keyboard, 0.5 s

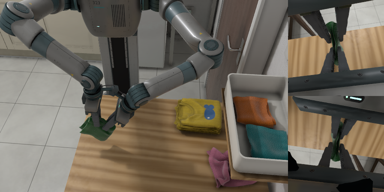R -208 998 774, -3 100 1, -8 0 -100, 23. L -173 1026 769, -57 82 5, 9 0 100, 11. Base. Camera 1184, -1 74 68, 100 1 0

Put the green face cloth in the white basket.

R> w1 z23 L> x5
